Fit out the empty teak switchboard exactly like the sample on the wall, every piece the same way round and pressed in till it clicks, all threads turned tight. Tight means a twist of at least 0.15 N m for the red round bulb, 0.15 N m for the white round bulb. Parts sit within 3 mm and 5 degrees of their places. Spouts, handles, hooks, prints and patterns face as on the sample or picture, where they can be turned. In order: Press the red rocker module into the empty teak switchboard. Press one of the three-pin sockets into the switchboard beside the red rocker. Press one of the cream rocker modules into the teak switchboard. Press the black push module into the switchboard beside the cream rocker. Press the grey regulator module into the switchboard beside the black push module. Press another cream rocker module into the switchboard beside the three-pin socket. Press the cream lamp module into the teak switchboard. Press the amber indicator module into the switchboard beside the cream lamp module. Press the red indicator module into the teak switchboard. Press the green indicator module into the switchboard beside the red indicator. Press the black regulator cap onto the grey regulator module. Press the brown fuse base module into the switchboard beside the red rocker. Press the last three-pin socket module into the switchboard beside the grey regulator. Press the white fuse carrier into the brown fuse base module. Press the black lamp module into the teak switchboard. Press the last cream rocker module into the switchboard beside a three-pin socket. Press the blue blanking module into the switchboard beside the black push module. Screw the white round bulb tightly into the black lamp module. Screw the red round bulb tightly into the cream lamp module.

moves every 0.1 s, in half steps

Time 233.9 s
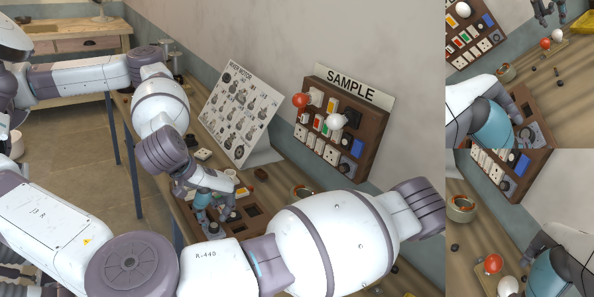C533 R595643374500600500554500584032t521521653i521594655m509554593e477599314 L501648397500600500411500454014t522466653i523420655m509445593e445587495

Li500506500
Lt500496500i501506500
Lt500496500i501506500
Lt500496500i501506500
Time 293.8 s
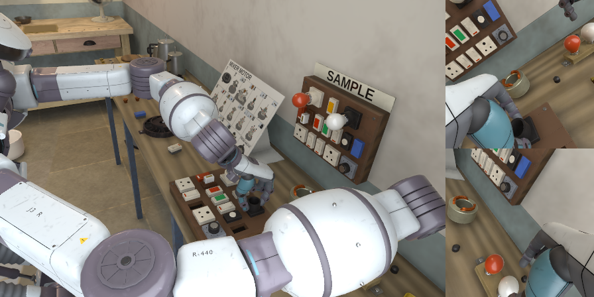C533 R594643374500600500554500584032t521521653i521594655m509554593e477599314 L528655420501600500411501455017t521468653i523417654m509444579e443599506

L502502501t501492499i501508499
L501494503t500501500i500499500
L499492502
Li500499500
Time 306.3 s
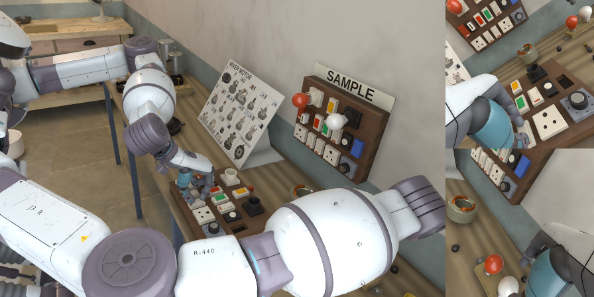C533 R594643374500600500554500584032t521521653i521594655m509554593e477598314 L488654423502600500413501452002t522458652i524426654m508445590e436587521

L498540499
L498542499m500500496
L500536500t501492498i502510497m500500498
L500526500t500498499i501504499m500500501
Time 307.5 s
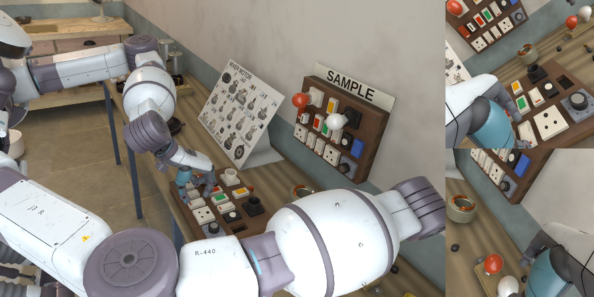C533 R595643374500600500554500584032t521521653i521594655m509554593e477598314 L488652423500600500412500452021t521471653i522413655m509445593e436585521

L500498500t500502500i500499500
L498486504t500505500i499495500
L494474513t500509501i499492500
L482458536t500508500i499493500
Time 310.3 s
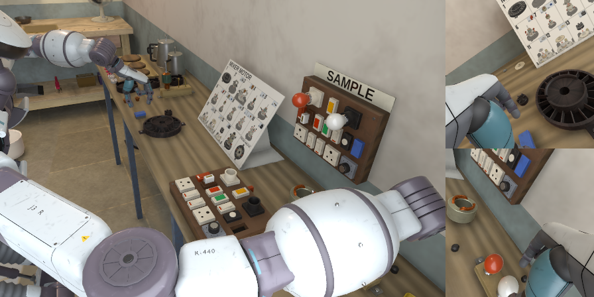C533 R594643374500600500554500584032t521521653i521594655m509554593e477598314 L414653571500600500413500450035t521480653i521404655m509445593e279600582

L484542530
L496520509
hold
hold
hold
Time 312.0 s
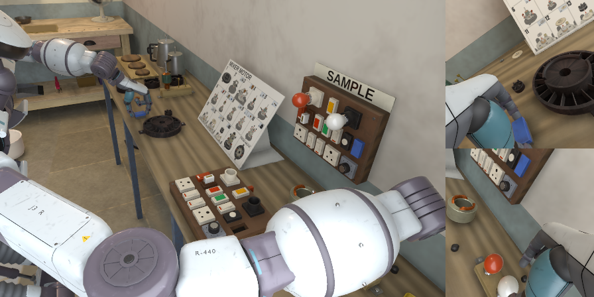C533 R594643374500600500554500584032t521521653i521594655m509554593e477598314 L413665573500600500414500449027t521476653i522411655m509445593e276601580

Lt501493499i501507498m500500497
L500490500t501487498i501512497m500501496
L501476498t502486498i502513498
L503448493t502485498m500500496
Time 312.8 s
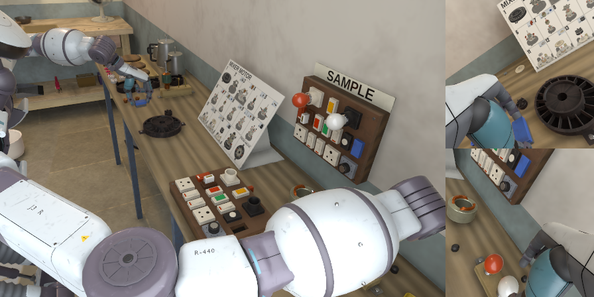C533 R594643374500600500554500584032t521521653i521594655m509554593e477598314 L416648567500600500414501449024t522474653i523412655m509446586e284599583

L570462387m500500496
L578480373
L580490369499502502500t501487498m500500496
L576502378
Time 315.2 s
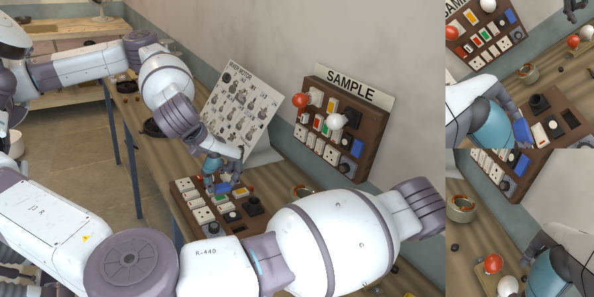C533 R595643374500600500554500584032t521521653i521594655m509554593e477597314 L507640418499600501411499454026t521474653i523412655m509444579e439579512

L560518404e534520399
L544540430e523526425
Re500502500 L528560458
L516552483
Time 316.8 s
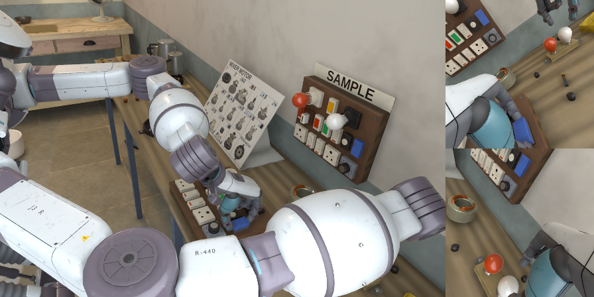C533 R594643374500600500554500584032t521521653i521594655m509554593e477598314 L518655403501600502412502453026t522474653i523412655m509444579e445595494

L502512501t501490498i501510498e500512500
Lt500496500i500503500
Lt501500500i500499500
Lt500501500
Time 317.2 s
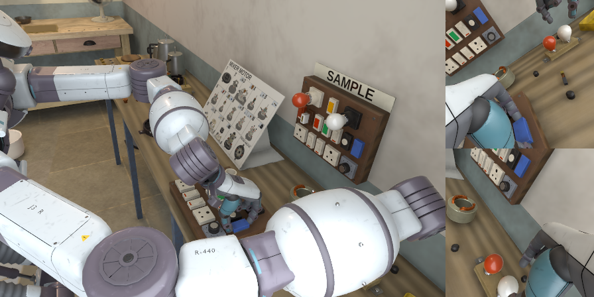C533 R594643374500600500554500584032t521521653i521594655m509554593e477598314 L518657403501600502412502453026t522475653i522412655m509444579e445597494

Li500499500
Lt500501500
Lt500503500i500497500
Lt500505500i500496500
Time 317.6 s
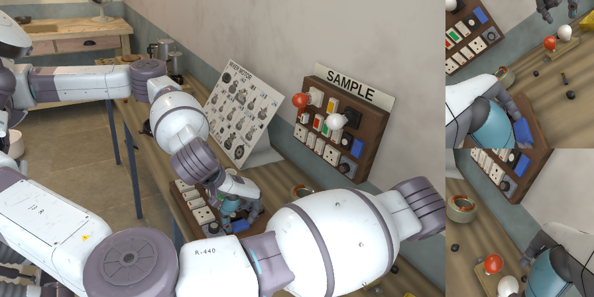C533 R594643374500600500554500584032t521521653i521594655m509554593e477598314 L518657403501600502412502453029t522476653i522410655m509444579e445597494

Lt500506500
hold
Lt500505500
L499502497t499504500
L499498497t499504500
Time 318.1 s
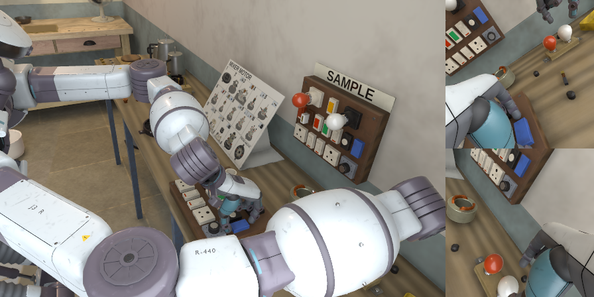C533 R594643374500600500554500584032t521521653i521594655m509554593e477598314 L518657403501600502412502453034t522479653i522407655m509444579e445597494

L499486497
L498474499
L498474499
L499482502t500498501i500503500m500502514
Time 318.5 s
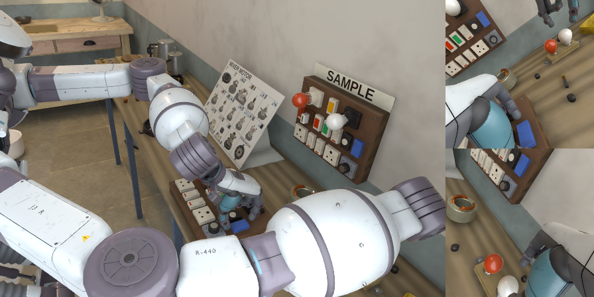C533 R594643374500600500554500584032t521521653i521594655m509554593e477598314 L518653403501600502412502453037t521483653i522407655m509444579e445595494

L500492500499500502500t500493501i500507500
Lt500490501i500510500
L500500500497500501500t500488500i501511500
L499500502497500501500t500488500
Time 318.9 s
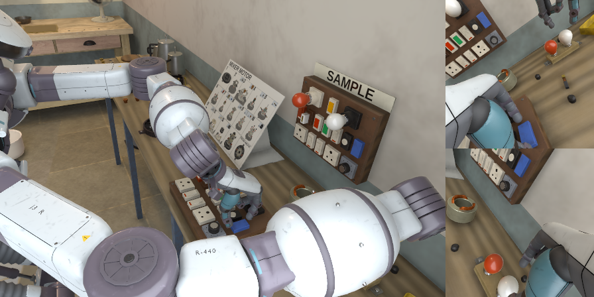C533 R595643374500600500554500584032t521521653i521594655m509554593e477598314 L518652402500600501412501453022t521474654i523416655m509446592e445595494

Lt500488500i501507500
Lt500499499i500503499
L500502500t501497499i501507499m500500499
L500504500t500499500i500502500m500500501
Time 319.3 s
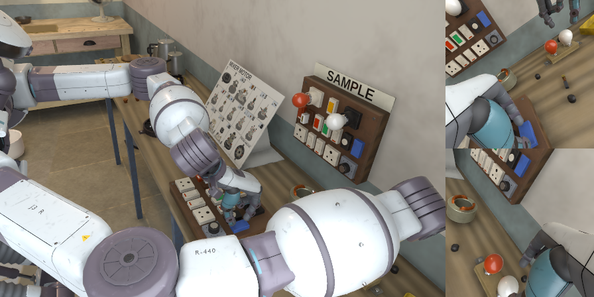C533 R594643374500600500554500584032t521521653i521594655m509554593e477598314 L518652403500600500412500453011t521466653i524423654m509446593e445595495

L500512500t500496500
L500520500t500496500m500500501
L500526500t500498499i500502499
L500530500t501493498i501507498m500500497e501510498
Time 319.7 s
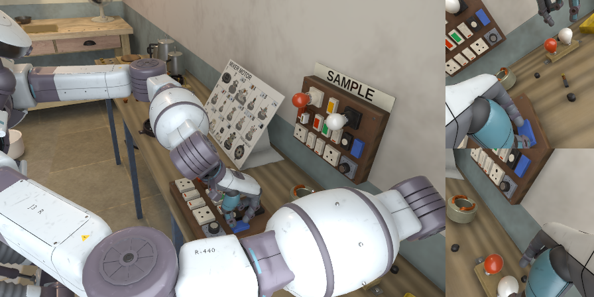C533 R594643374500600500554500584032t521521653i521594655m509554593e477597314 L518654403501600500412501453008t521463653i524424655m509446593e445597495

L501538498t501488497i502513497m500501496
L501542498t501485496i502514496
L499544497m500500496
Lm500500497
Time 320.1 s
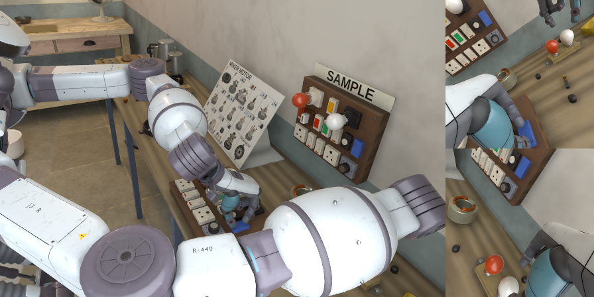C533 R594642374501600500554500584032t521521653i521594655m509554593e477597314 L518654403503600500412503452008t521465653i524426654m509447590e445597495

L499536497t501488497i501508497m500500499
L499524497t501494499i500501500m500500503
L499508497t500502500i499492501m500499505
L499496497t500507500i498487501m500500503
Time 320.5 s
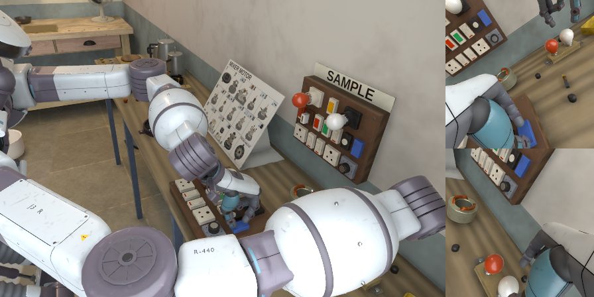C533 R594643374500600500554500584032t521521653i521594655m509554593e477598314 L518654403502600500412502452008t521464653i524425654m509446590e445596495

L501494498t500508500i498485501m500499503
Lt500505500i498487500
Li500497500
Li500502500
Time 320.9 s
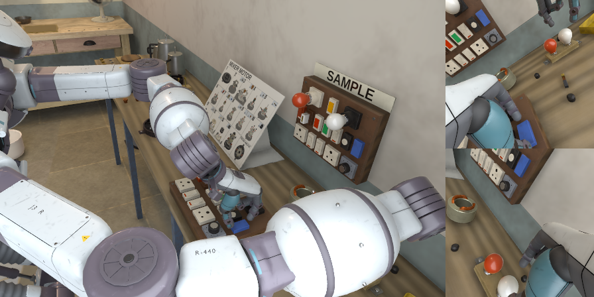C533 R594643374500600500554500584032t521521653i521594655m509554593e477598314 L518653403500600500412500453023t521471653i522410655m509445593e445596495

R500502500
R502508501 L500500500
R502516501
R500526500
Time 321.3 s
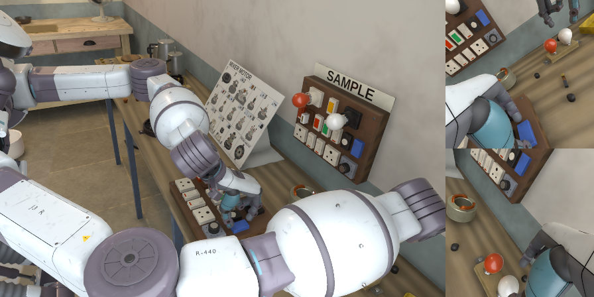C533 R595644374500600500554500584032t521521653i521594655m509554593e477598314 L518653403500600500412500453021t521471653i522413655m509445593e445596495

R501534498
R501538498
R500536500t500504500i500497500
R500530500t501507500i501494500
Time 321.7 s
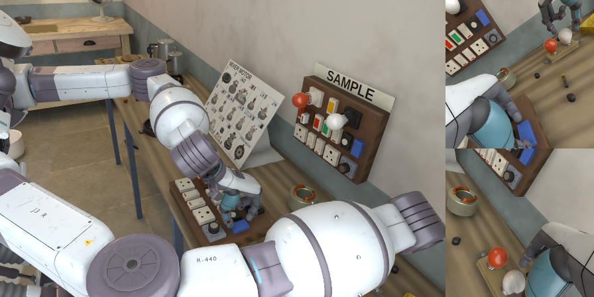C533 R595652374500600500554500584032t521522653i521594655m509554593e477601314 L518653403500600500412500453021t521471653i522413655m509445593e445596495

R500520500
Rt500505500i501494500
Rt500504500i501494500
R500502500t500499500i500499500
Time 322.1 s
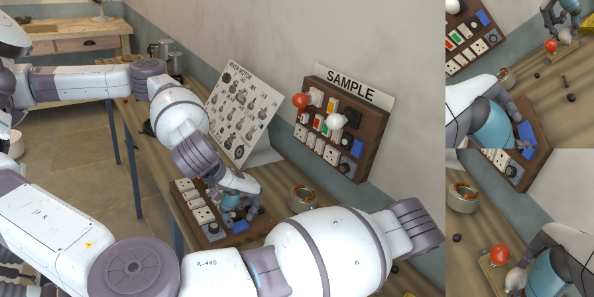C533 R595654374500600500554500584023t522528653i523588655m509554593e477602314 L518653403500600500412500453021t521471653i522413655m509445593e445596495

R500502500t500505499i500495499m500500499
Rt501510498i501490498m500499496
Rt501514497i502486497
Rm500500496
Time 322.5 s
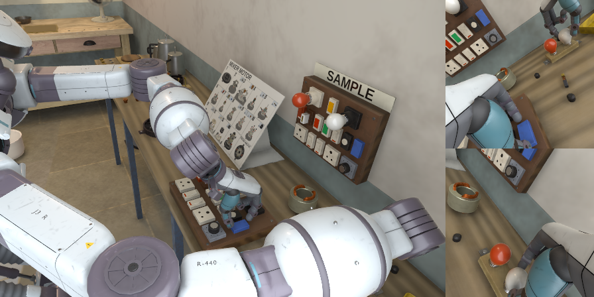C533 R595654374500600500554500584020t522529653i523587655m509553589e477602314 L518653403500600500412500453021t521471653i522413655m509445593e445596495

R500502500t501514497i502486497m500500496
Rm500500496
Rm500500496
Rm500500496
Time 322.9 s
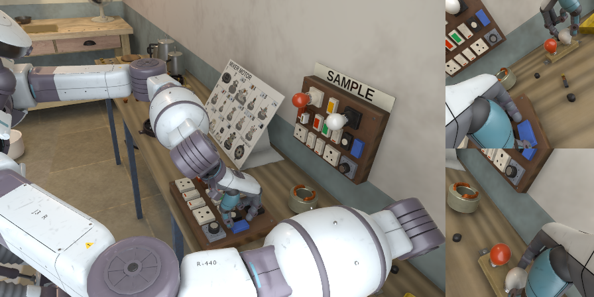C533 R595654374500600500554500584020t522529653i523587655m509554585e477602314 L518653403500600500412500453021t521471653i522413655m509445593e445596495

hold
R500496500m500500496 L499496502t501503500i500497500
R500488500 L497486507t500507500i499494500e498488510
R500464500 L486464522e494472524
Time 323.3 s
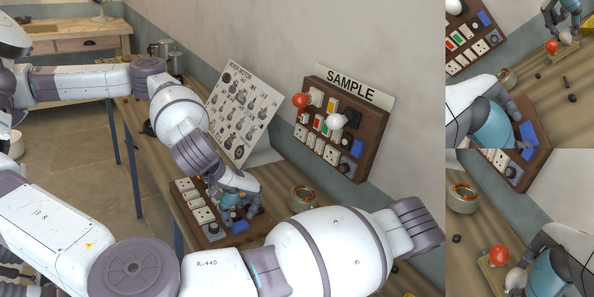C533 R595653374500600500554500584020t522529653i523587655m509554580e477602314 L517651404500600500412500453027t521475653i522409655m509445593e445595495

R500432500m500502498 L468436543t500504500e486462551
R499406502 L450414568e477454577
R497402503 L433406591e465456603
R498418504499498502500 L425416605e452446617
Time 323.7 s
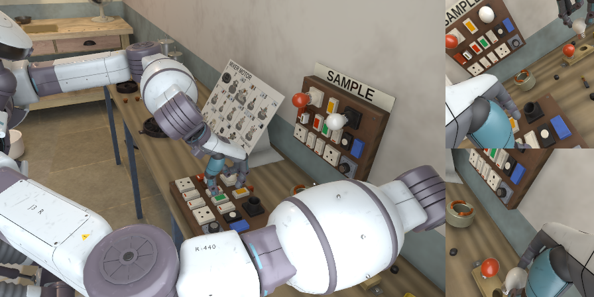C533 R595635374500600500554499584021t522529653i523587655m509556579e478597315 L507634418501600500412501453031t521477653i521407655m509445593e441587510

R499450502e504476511 L422440612e437432617
R488478508500488500500 L422468612501502503500e434444615
R470492519500474500500 L420486611e431474616
R444502538498454499500 L418502610e428498612
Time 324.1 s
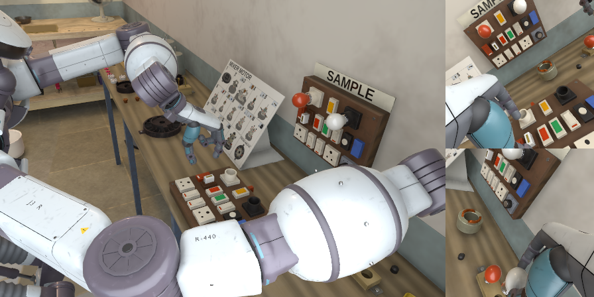C533 R590630376500600500543500590021t521529653i523587655m509556579e478594316 L490628440501600500411501454031t521477653i521407655m509445593e428577534

R424500558500434500500 L421500614e423504610
R406504568499420502500 L419502613500500504500e415510609
R399498574501414503500 L419500613e405506605
R392502575499412502500 L420504611e399508599
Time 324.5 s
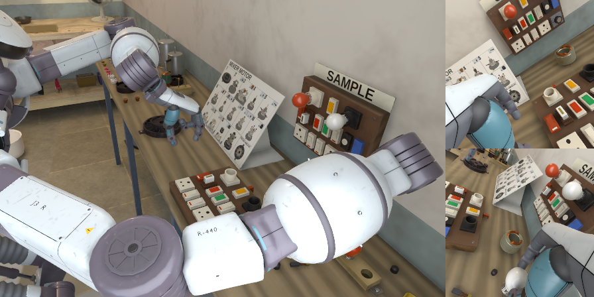C533 R572631390501600500489500599021t521529653i523587655m509556579e479595317 L474628463501600500411501454031t521477653i521407655m509445593e410579556

R394500576501410503500 L423500610e392512596
R394500576501410503500 L430500598e395512583
R394500576500410504500 L440502581e410512565
R394500576498410504500 L459504554e434508545
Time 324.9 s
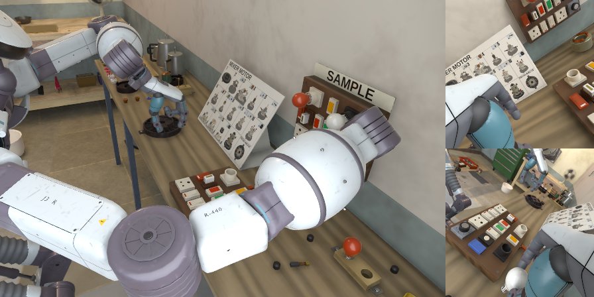C533 R550631405501600500433501574021t521529653i523587655m509556579e482596324 L461628482501600500411500454031t521477653i521407655m509445593e390581573

R397500575498410504500 L478506530
R404502569499418502500 L492506512
R417502559498428504500t502514497e517498545
R439504543498448504500
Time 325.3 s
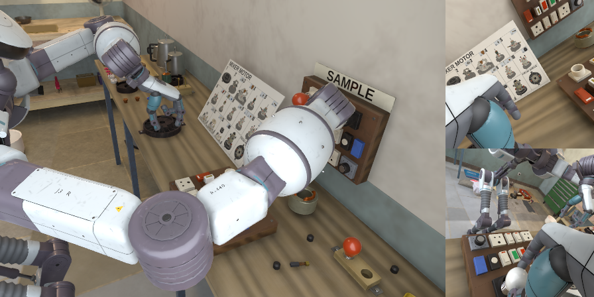C533 R534631416501600500406501534021t522529653i523587655m509556579e487597333 L459629484500600500411500454031t521477653i521407655m509445593e385582576

R464506528498468504500
R484514512501486503500 L500500500
R494522504
R498522499
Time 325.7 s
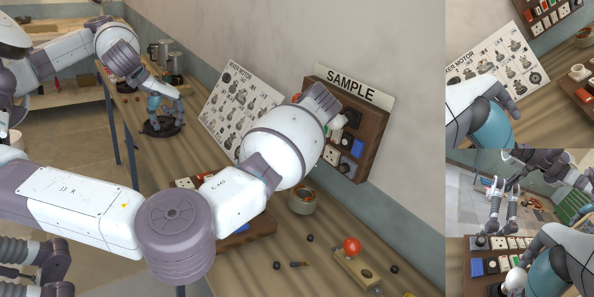C533 R528634420500600500402500520021t522530653i523587655m509556579e488598336 L459629484500600500411500454031t521477653i521407655m509445593e385582576

hold
R500502500
hold
hold
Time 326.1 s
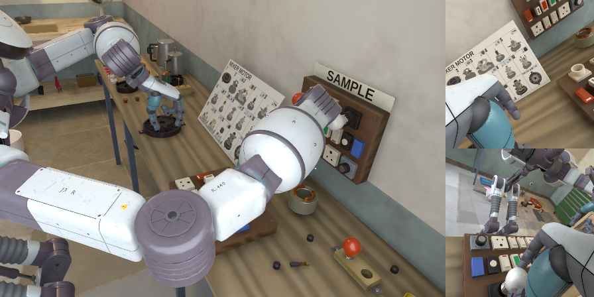C533 R528635420500600500402500520021t522530653i523587655m509556579e488598335 L459629484500600500411500454031t521477653i521407655m509445593e385582576

R500500500500514500500
R500500500500532500500
R501500498500560500500e479500449
R501498498500582500500
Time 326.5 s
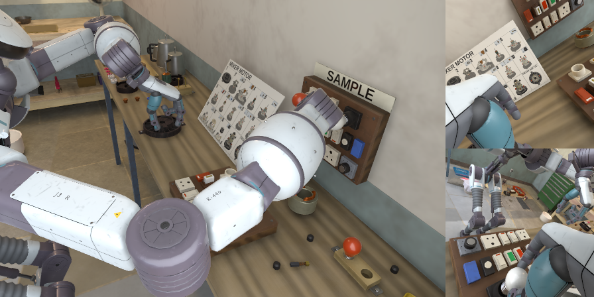C533 R529635420500600499409500540021t522530653i523587655m509556579e486599331 L459629484500600500411500454031t521477653i521407655m509445593e385582576

R499498497500596500500e457498411
R499500497502594501500
R501500498502574501500
R500498500504550500500
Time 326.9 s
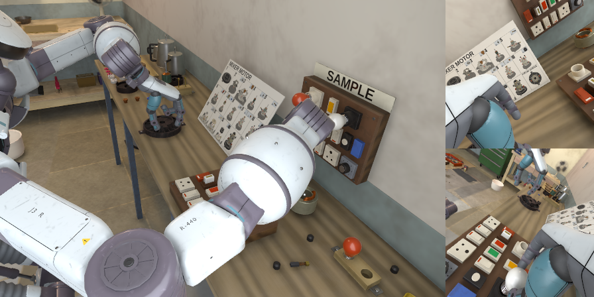C533 R529635420500600499452501588021t522530653i523587655m509556579e478599315 L459629484500600500411500454031t521477653i521407655m509445593e385582576

R499500502503526499500
hold
R500500500
R500500500502500501500
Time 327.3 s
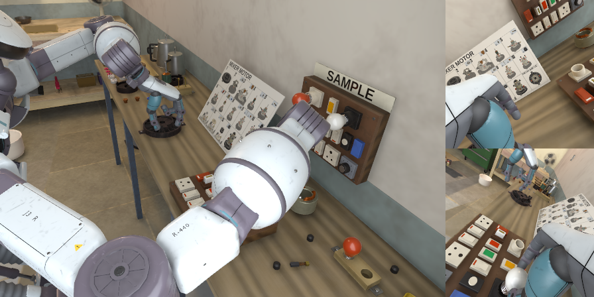C533 R529635420500600500459500591021t522530653i523587655m509556579e476599312 L459629484500600500411500454031t521477653i521407655m509445593e385582576

hold
Rt503516497i502483496
R500502500t503519496i502481495
R502506501i503480495
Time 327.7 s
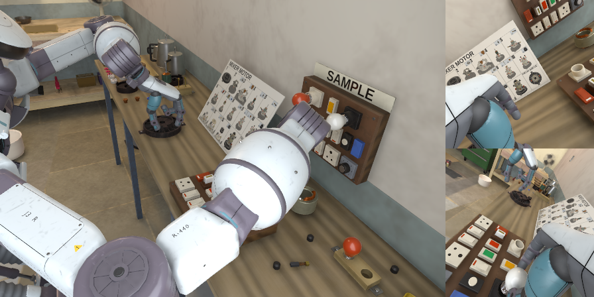C533 R528635420500600500459500591021t523530653i522586655m509556579e476599312 L459629484500600500411500454031t521477653i521407655m509445593e385582576

R502510501t502520495i503480495
R502510501e500496500
R500512500
R500512500
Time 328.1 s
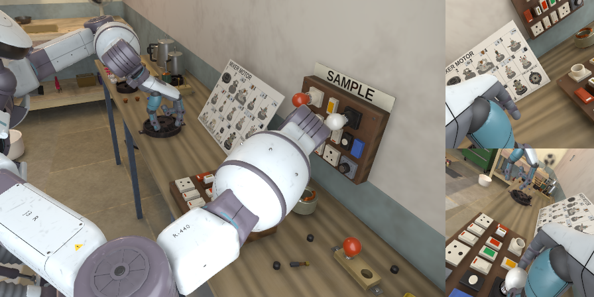C533 R529637420500600500459500591021t523530653i522586655m509556579e476599311 L459629484500600500411500454031t521477653i521407655m509445593e385582576

R499516502
R500516500
R500516500
R500512500
